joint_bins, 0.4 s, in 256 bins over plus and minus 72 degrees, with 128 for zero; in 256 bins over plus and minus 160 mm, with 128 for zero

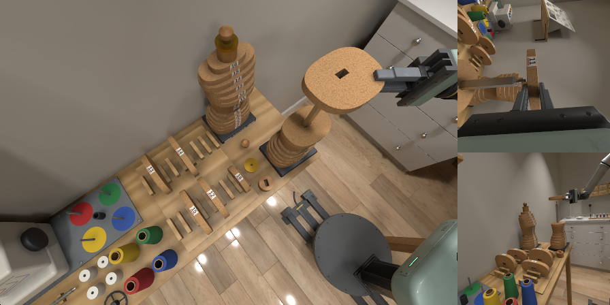R joints 15 15 -2 128 -72 -77 125, 547 64 415, 62 78 -1, 0 1 100, 19. Torso joints 541. Base. Camera 505 450 756, 28 -19 -94, -61 -79 -2

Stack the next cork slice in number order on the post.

125 136 124 130 131 123 118 0 128 128 128 128
